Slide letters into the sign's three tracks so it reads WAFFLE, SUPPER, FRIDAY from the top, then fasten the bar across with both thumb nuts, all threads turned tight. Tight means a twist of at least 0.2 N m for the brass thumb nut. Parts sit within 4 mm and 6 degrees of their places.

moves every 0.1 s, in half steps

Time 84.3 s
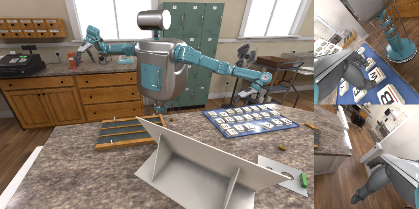C529 R374557511500600500436500423096t515488623i521606624m504606625e381547591 L642622467498600500599502516051t515486624i521420625m504420625e613568510

hold
hold
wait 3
L500514502500502502500
L500528502
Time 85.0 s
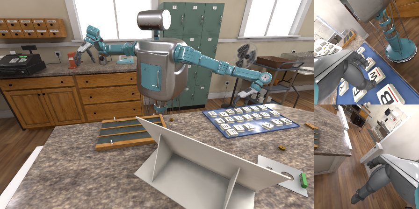C529 R374557511500600500436500423096t515488623i521606624m504606625e381547591 L642623468498600499599502515051t515486624i521420625m504420625e613568509

L500532502
L500530502t500497500i500503500m500503500
L500524500t500495500i500505500m500505500
L500516498i500505500m500505500
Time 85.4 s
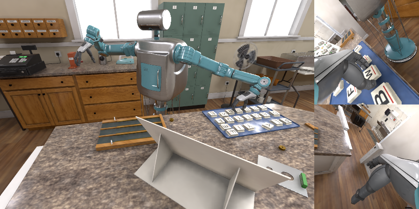C529 R374557511500600500436500423096t515488623i521606624m504606625e381547591 L642630468497600499599503515046t515484624i521423625m504423625e613571507

L500508500t500496500i500505500m500505500
Lt500501500
Lt501487498i500508499m500504499
Lt502473493i500516496m500508497
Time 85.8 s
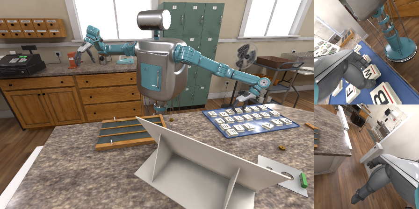C529 R374557511500600500436500423096t515488623i521606624m504606625e381547591 L642631468497600499599503515041t515482624i521427625m504426625e613571507

L502490500t503466490i499519495m500510497
L498476500t503471492i499517495m500509497
L487460496t503473493i499517496m500510498
L469456489t502477494i500515496m500508498
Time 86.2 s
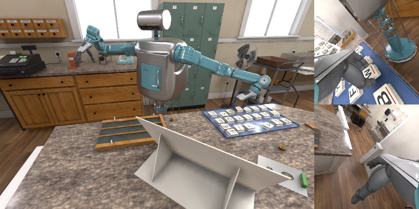C529 R374557511500600500436500423096t515488623i521606624m504606625e381547591 L641626467498600499599502515038t515480624i521427625m504427625e613570509

L437468477t502480496i500512498m500507499
L406484466498498500500t501484497i500510498m500505499
L389494459t501487498i500508499
L384498457498500502500t501489498i500507499m500504499
